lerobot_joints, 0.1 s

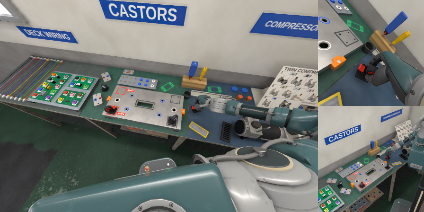R joints 33 81 -74 112 18 -35 75, 443 -346 73, 1 0 -100, 100 -7 0, 23, tips 15 27 124, 24 65 125, 7 65 125, -10 43 56, -22 42 51. Torso joints 795. Base. Head -10 60. Camera 137 -18 720, 48 -8 -87, -17 -98 0
{"j1.pos": 32.7, "j2.pos": 80.6, "j3.pos": -74.0, "j4.pos": 112.0, "j5.pos": 17.8, "j6.pos": -35.5, "j7.pos": 75.5, "grip.pos": 24, "thumb_x.pos": 14.7, "thumb_y.pos": 27.0, "thumb_z.pos": 124.2, "index_x.pos": 23.8, "index_y.pos": 65.0, "index_z.pos": 125.5, "middle_x.pos": 6.7, "middle_y.pos": 65.5, "middle_z.pos": 125.0, "ring_x.pos": -9.7, "ring_y.pos": 43.2, "ring_z.pos": 55.5, "little_x.pos": -22.0, "little_y.pos": 41.5, "little_z.pos": 50.7, "t1.pos": 795.5, "forward.pos": 0.0, "left.pos": 0.0, "turn_left.pos": 0.0, "pan.pos": -10.0, "tilt.pos": 59.9}

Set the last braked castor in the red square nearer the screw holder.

{"j1.pos": 35.4, "j2.pos": 81.5, "j3.pos": -72.9, "j4.pos": 116.8, "j5.pos": 22.2, "j6.pos": -40.4, "j7.pos": 72.7, "grip.pos": 9, "thumb_x.pos": 17.8, "thumb_y.pos": 54.0, "thumb_z.pos": 113.7, "index_x.pos": 21.6, "index_y.pos": 49.6, "index_z.pos": 120.5, "middle_x.pos": 5.3, "middle_y.pos": 51.9, "middle_z.pos": 119.2, "ring_x.pos": -9.8, "ring_y.pos": 43.5, "ring_z.pos": 55.3, "little_x.pos": -21.7, "little_y.pos": 41.5, "little_z.pos": 50.7, "t1.pos": 795.5, "forward.pos": -0.2, "left.pos": -0.2, "turn_left.pos": 0.0, "pan.pos": -9.9, "tilt.pos": 59.8}
